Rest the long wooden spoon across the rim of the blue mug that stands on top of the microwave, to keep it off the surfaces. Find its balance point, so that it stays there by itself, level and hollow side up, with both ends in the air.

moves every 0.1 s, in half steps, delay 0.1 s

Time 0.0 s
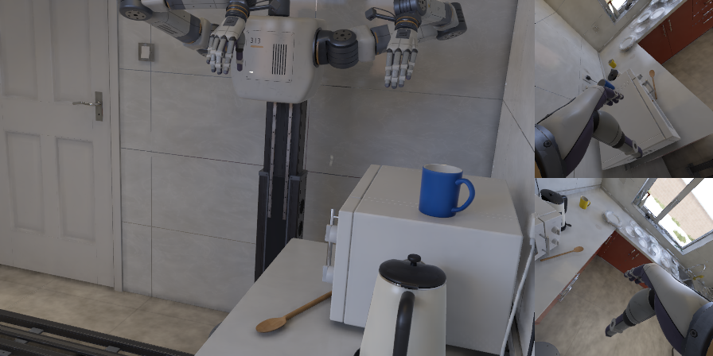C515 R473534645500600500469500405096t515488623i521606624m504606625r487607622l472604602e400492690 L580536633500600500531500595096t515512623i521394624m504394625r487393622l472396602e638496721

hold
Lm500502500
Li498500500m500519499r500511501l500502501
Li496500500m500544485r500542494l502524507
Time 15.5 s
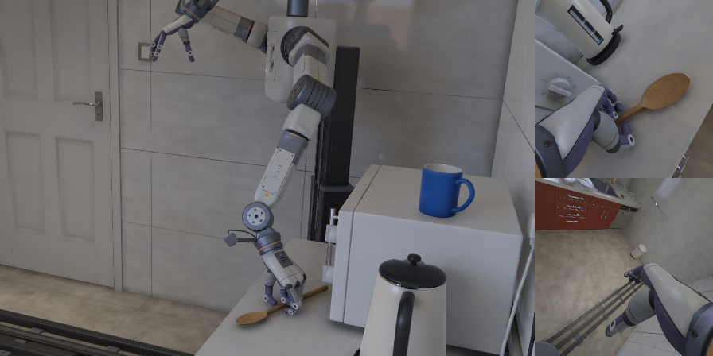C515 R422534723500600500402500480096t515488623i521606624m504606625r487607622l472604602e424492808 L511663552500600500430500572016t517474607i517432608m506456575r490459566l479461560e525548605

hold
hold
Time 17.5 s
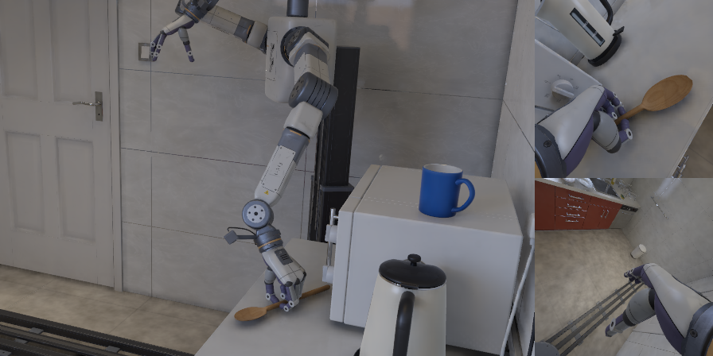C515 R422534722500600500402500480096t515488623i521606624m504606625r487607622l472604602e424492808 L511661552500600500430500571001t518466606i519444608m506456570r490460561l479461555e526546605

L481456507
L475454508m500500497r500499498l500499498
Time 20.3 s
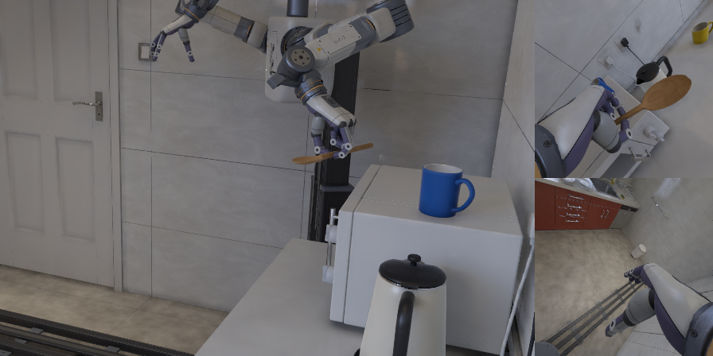C515 R422534722500600500402500480096t515488623i521606624m504606625r487607622l472604602e424492808 L536570548508600494421510561001t518466606i519444608m506455564r490458558l478459552e571497617

L600458481497494495500
L604468480497492495500
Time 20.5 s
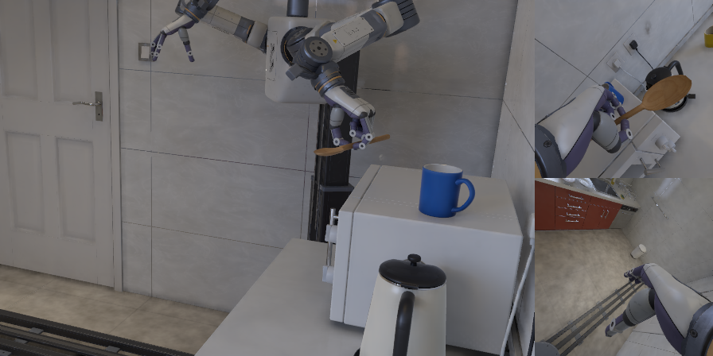C515 R422534722500600500402500480096t515488623i521606624m504606625r487607622l472604602e424492808 L547565546510599493420512559001t518466606i519444608m506455564r490458558l478459552e575494621

L606478479497492495500
L608490479497492495500e526498525
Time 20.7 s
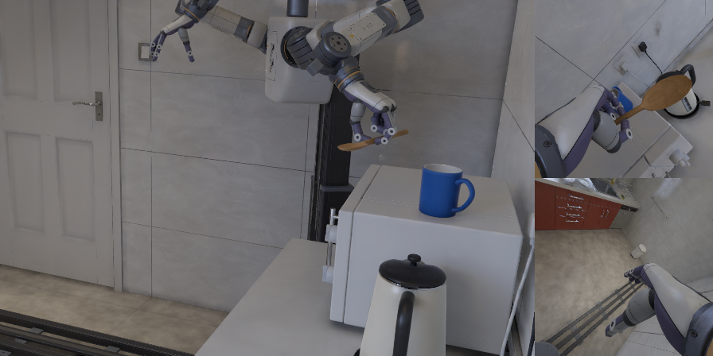C515 R422534722500600500402500480096t515488623i521606624m504606625r487607622l472604602e424492808 L557562544511599492418514556001t518466606i519444608m506455564r490458558l478459552e578492625

L608500479497494495500
L608514479497494495500
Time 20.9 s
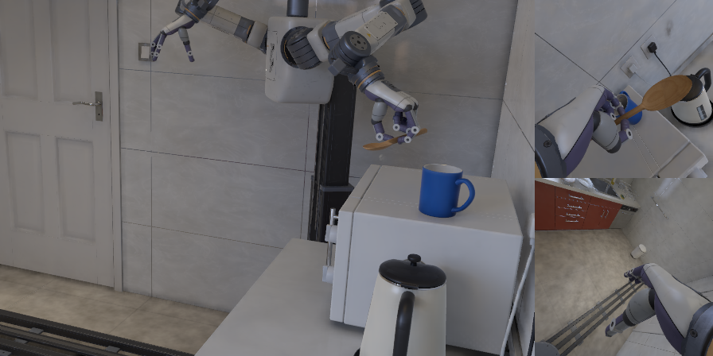C515 R422534722500600500402500480096t515488623i521606624m504606625r487607622l472604602e424492808 L569561542513599492417515554001t518466606i519444608m506455564r490458558l478459552e580491627

L602520480497492497500
L581522485
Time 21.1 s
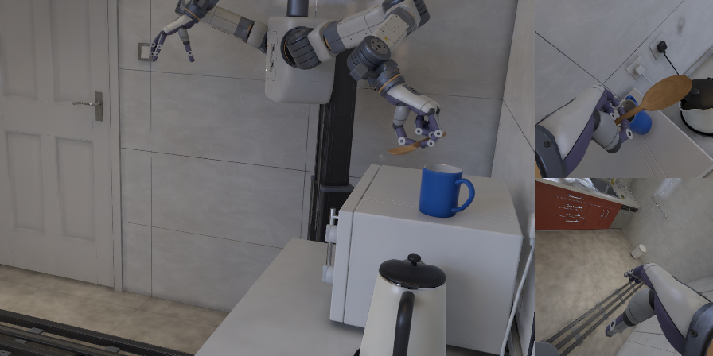C515 R422534722500600500402500480096t515488623i521606624m504606625r487607622l472604602e424492808 L580563539515598491416517552001t518466606i519444608m506455564r490458558l478459552e583492629

L553518490500498498500
L526510496
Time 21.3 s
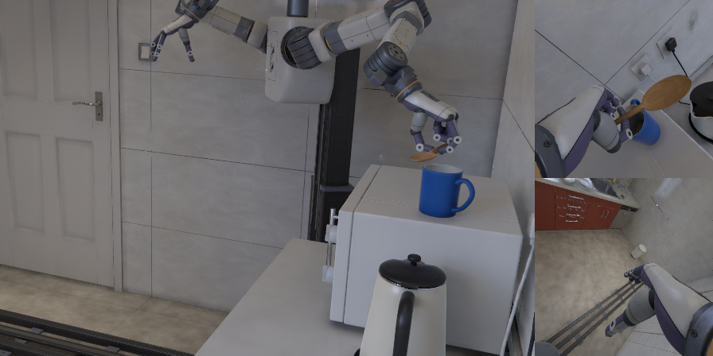C515 R422534722500600500402500480096t515488623i521606624m504606625r487607622l472604602e424492808 L588565538515598491415518550001t518466606i519444608m506455564r490458558l478459552e584493629

hold
hold
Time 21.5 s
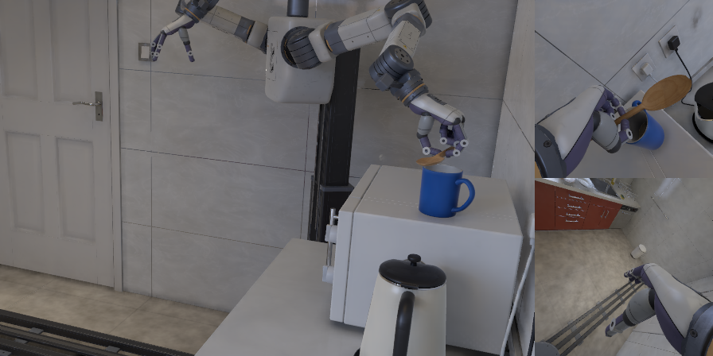C515 R422534722500600500402500480096t515488623i521606624m504606625r487607622l472604602e424492808 L590566537516598491416518550001t518466606i519444608m506455564r490458558l478459552e584494629

hold
Lt500498500
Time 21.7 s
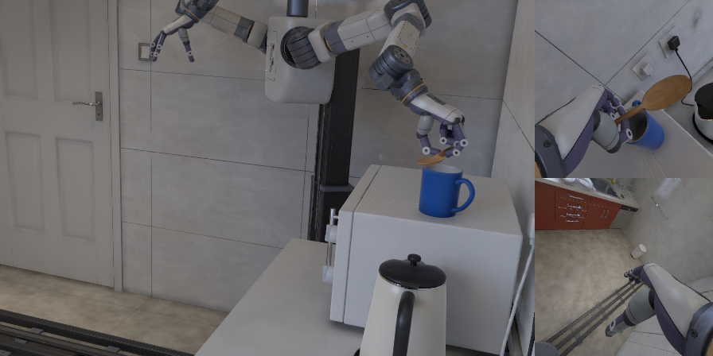C515 R422534722500600500402500480096t515488623i521606624m504606625r487607622l472604602e424492808 L589566538516598491416518550001t518466606i519444608m506455564r490458558l478459552e584494629

L500502498
L501506498
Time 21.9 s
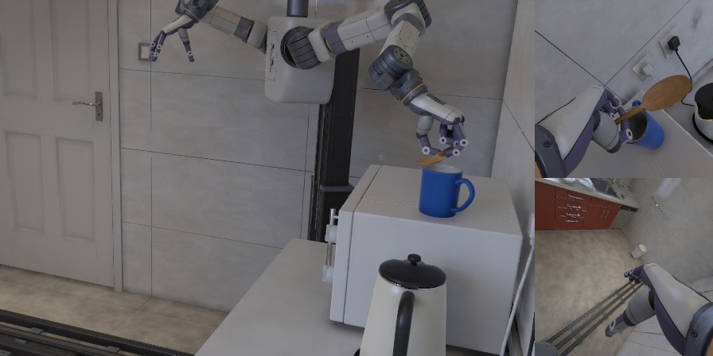C515 R422534722500600500402500480096t515488623i521606624m504606625r487607622l472604602e424492808 L589566538516598491416518550001t518466607i519444608m506455564r490458558l478459552e584494629

L503510497
L505510497
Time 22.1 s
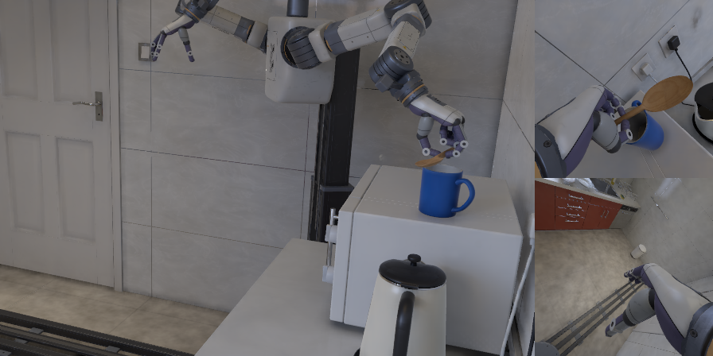C515 R422534722500600500402500480096t515488623i521606624m504606625r487607622l472604602e424492808 L590567537516598491416518550002t518467607i519445608m506455564r490458558l478459552e584494629

L505510497
L506510499
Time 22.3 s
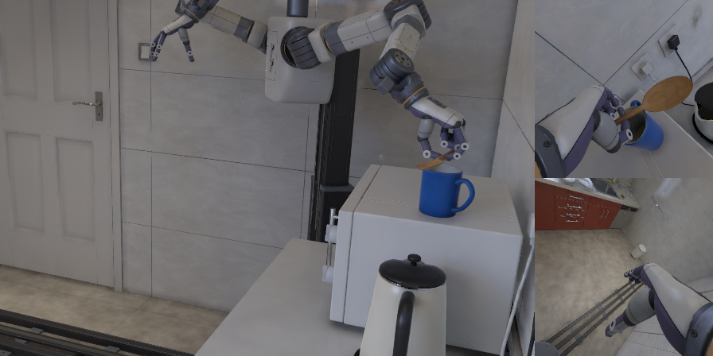C515 R422534722500600500402500480096t515488623i521606624m504606625r487607622l472604602e424492808 L590568537516598491416518550002t518467607i519445608m506455564r490458558l478459552e584495629

L506510499
L504510499
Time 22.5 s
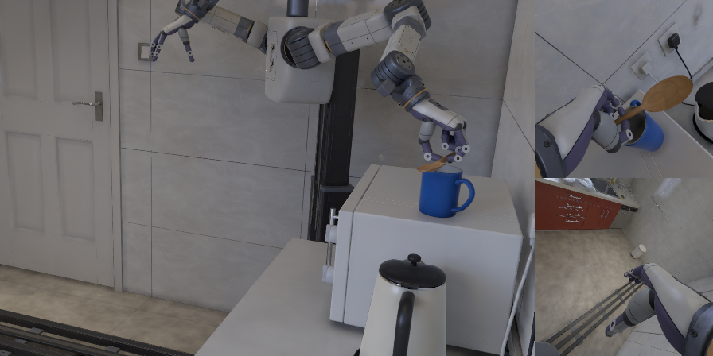C515 R422534722500600500402500480096t515488623i521606624m504606625r487607622l472604602e424492808 L591569537516598491416518550002t518467607i519445608m506455564r490458558l478459552e584496629

L500510500
L500510500
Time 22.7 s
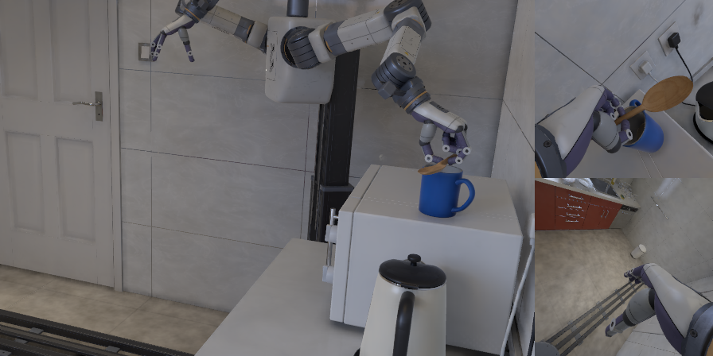C515 R422534722500600500402500480096t515488623i521606624m504606625r487607622l472604602e424492808 L591570537516598491416518550002t518467607i519445608m506455564r490458558l478459552e584496628

L500510500
L500508500
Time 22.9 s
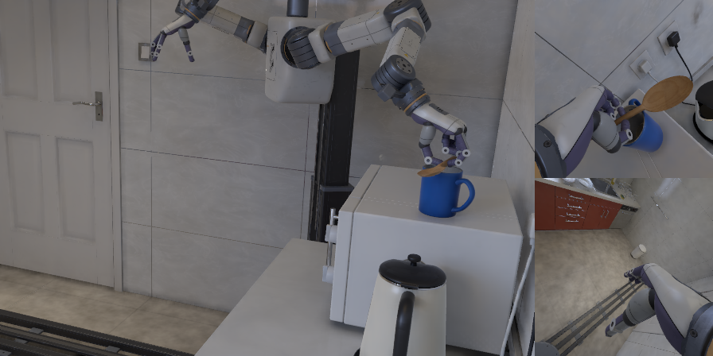C515 R422534722500600500402500480096t515488623i521606624m504606625r487607622l472604602e424492808 L591571537516598491416518550002t518467607i519445608m506455564r490458558l478459552e584496628

L498508500
L498510500
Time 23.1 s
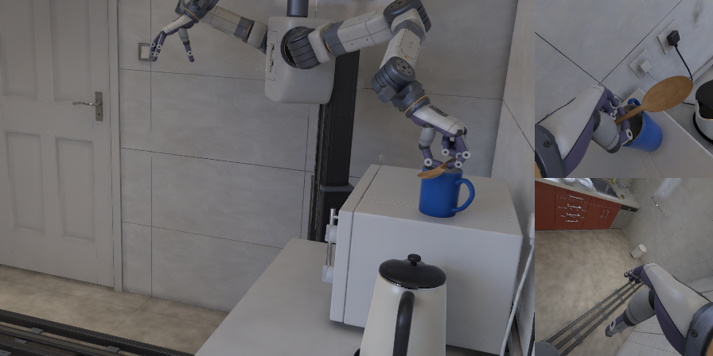C515 R422534722500600500402500480096t515488623i521606624m504606625r487607622l472604602e424492808 L591572537516598491416518550002t518467607i519445608m506455564r490458558l478459552e584497628

L500510500
L500500500
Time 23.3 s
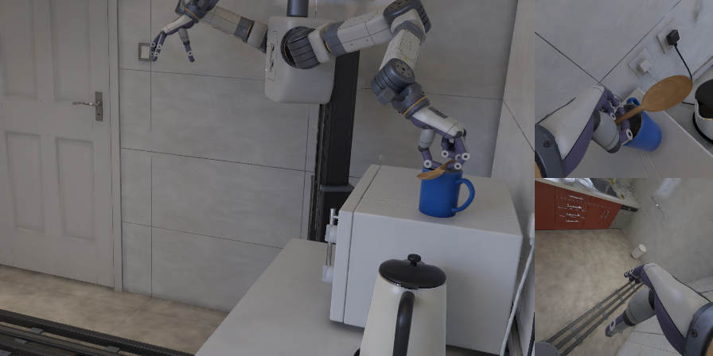C515 R422534722500600500402500480096t515488623i521606624m504606625r487607622l472604602e424492808 L591573537516598491416518550001t518466607i519445607m506455564r490458558l478459552e583497628

hold
hold
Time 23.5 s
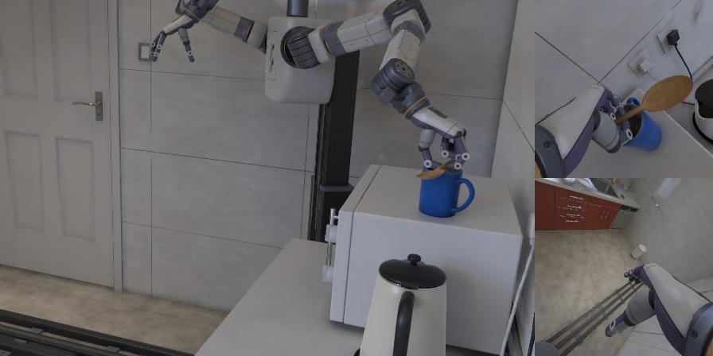C515 R422534722500600500402500480096t515488623i521606624m504606625r487607622l472604602e424492808 L591573537516598491416518550002t518467607i519445607m506455564r490458558l478459552e583497627

hold
hold
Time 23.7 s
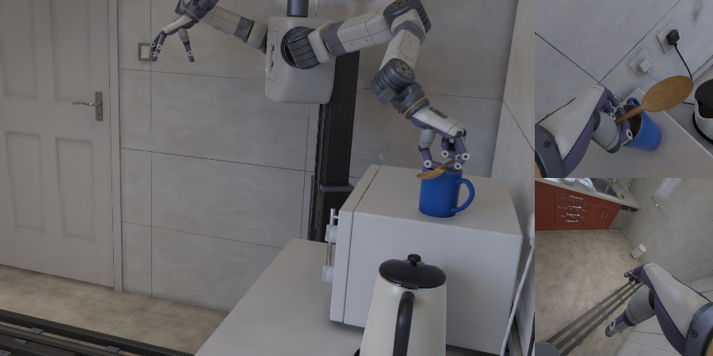C515 R422534722500600500402500480096t515488623i521606624m504606625r487607622l472604602e424492808 L591573537516598491416518550002t517467607i519445607m506455564r490458558l478459552e583497628

hold
L500498500t501497498i501503498
Lt500499499i500501499
Lt500501500i500499500
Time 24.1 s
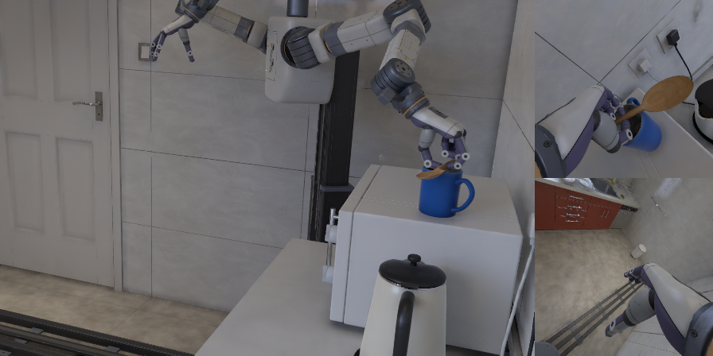C515 R422534722500600500402500480096t515488623i521606624m504606625r487607622l472604602e424492808 L591573537516598491416518550002t518467607i519445607m506455564r490458558l478459552e583497628

L500496500t500503501i500497500
L500492500t500506502i500496500
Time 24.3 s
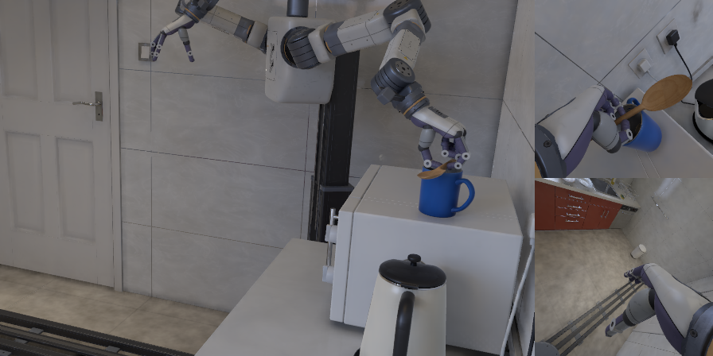C515 R422534722500600500402500480096t515488623i521606624m504606625r487607622l472604602e424492808 L591572537516598491416518550002t518467607i519444608m506455564r490458558l478459552e583497628

L500486500t499514499i498484500m500501504r500501502l500501502
L500476500t497519503i496478503m500500506r500503503l500501504
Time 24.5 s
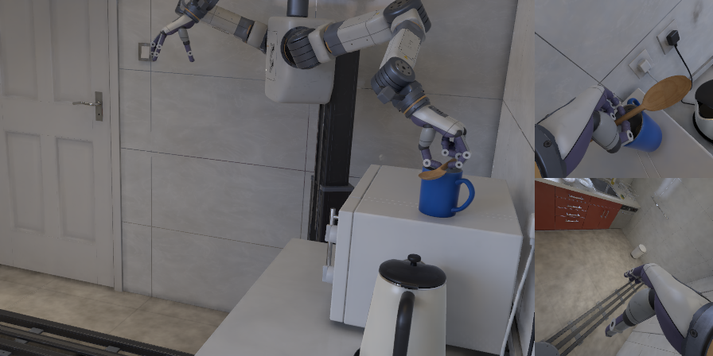C515 R422534722500600500402500480096t515488623i521606624m504606625r487607622l472604602e424492808 L591572536516598491416518550006t518470608i519442607m506455564r490458558l478459552e584497628

L500464500t498513501m500500506r500501506l500501503
L500444502m500500506
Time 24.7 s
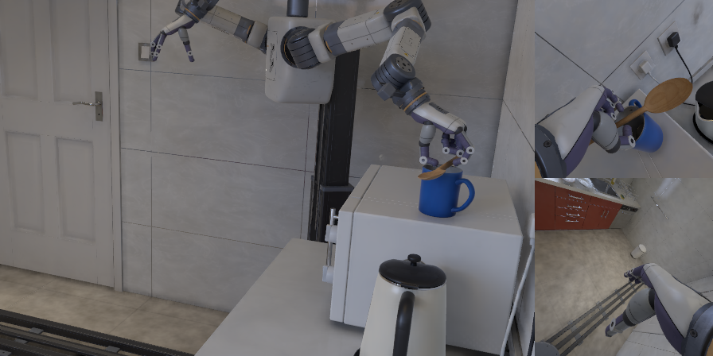C515 R422534722500600500402500480096t515488623i521606624m504606625r487607622l472604602e424492808 L591570536516598491416518550023t517480608i517429609m506456568r490459559l478460554e584496628

L499426504l501500502
L495418514r500500502
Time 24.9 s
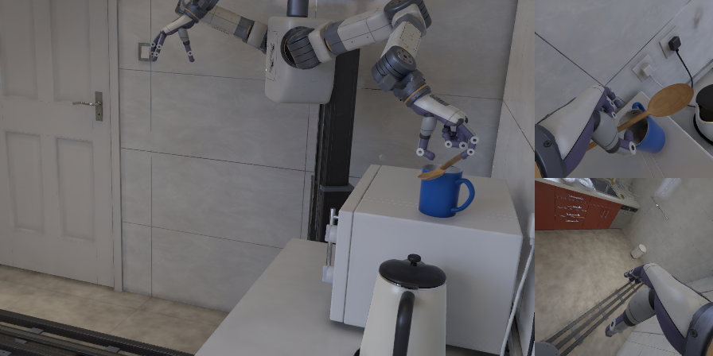C515 R422534722500600500402500480096t515488623i521606624m504606625r487607622l472604602e424492808 L591564536516598491416518550033t516486610i515420610m506456571r490460563l478460556e584494630

L490422521m500500501r500500502
L486442530l500500502
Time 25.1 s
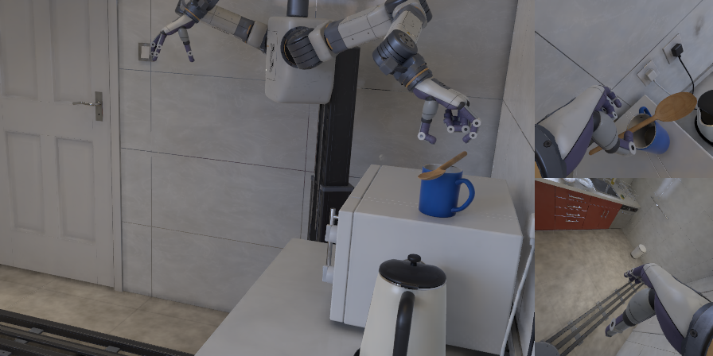C515 R422534722500600500402500480096t515488623i521606624m504606625r487607622l472604602e424492808 L591556538516598491416518550034t516486609i515420610m506456573r490459564l479460557e585490632

L487466532r500500501
L491488523
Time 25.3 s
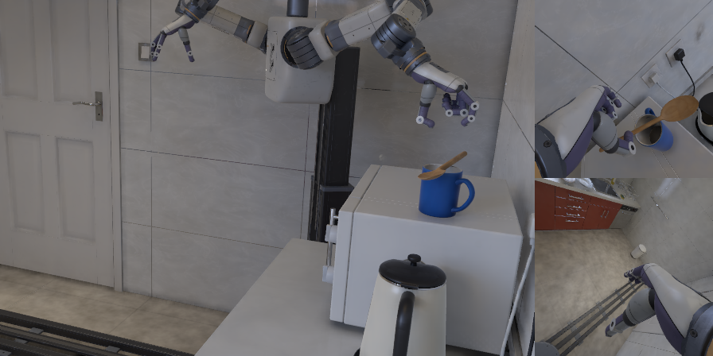C515 R422534722500600500402500480096t515488623i521606624m504606625r487607622l472604602e424492808 L589549541516598491416519550034t516486609i515420610m506456574r490460565l479460558e586487635

hold
Ll501501501
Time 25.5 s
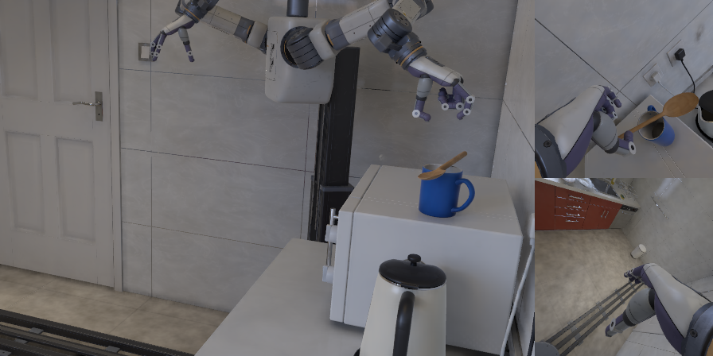C515 R422534722500600500402500480096t515488623i521606624m504606625r487607622l472604602e424492808 L588547543516598491416519550034t516486609i515420610m506456574r490460566l478460559e587485637

hold
hold
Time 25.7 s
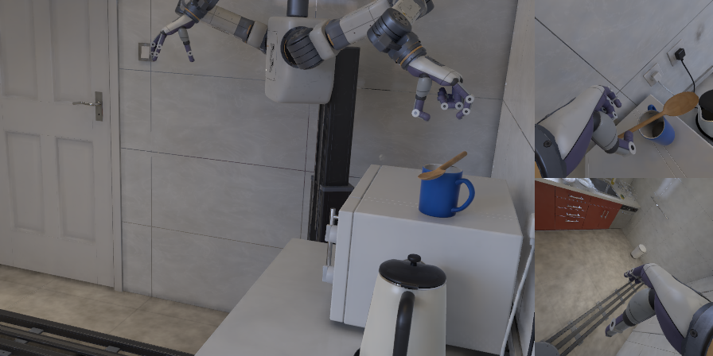C515 R422534722500600500402500480096t515488623i521606624m504606625r487607622l472604602e424492808 L588547544516598491416518550034t516486609i515420610m506456574r490460566l478461559e587485637

hold
hold
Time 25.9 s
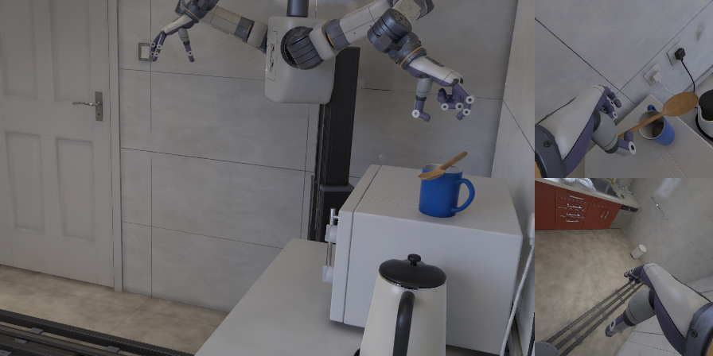C515 R422534722500600500402500480096t515488623i521606624m504606625r487607622l472604602e424492808 L588548543516598491416518550034t516486609i515420610m506456574r490460566l479461560e587485637

hold
hold
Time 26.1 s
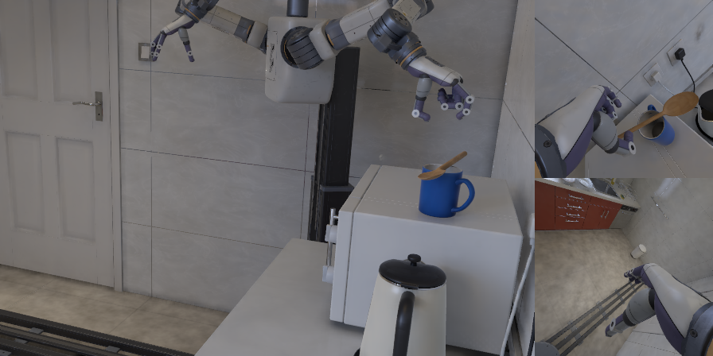C515 R422534722500600500402500480096t515488623i521606624m504606625r487607622l472604602e424492808 L588548543516598491416518550034t516486609i515420610m506456574r490460566l479461560e587485637

hold
hold
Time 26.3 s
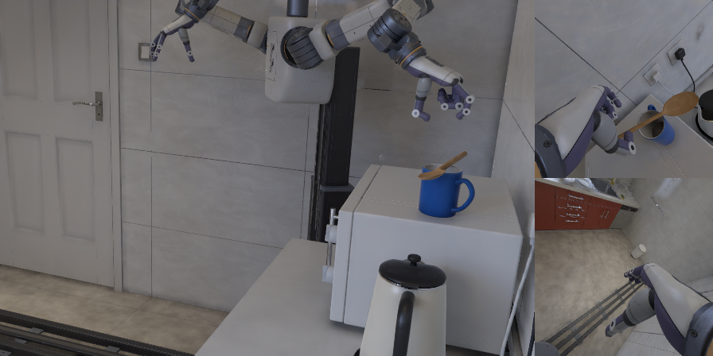C515 R422534722500600500402500480096t515488623i521606624m504606625r487607622l472604602e424492808 L588548543516598491416518550034t516486609i515420610m506456574r490460566l479461560e587485637

hold
hold
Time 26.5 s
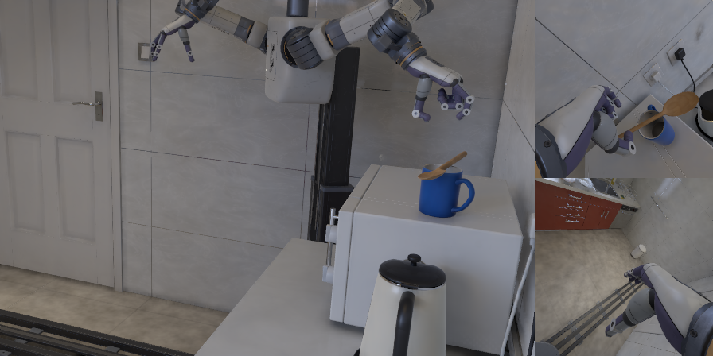C515 R422534722500600500402500480096t515488623i521606624m504606625r487607622l472604602e424492808 L588548543516598491416518550034t516486609i515420610m506456574r490460566l479461560e587485637

done
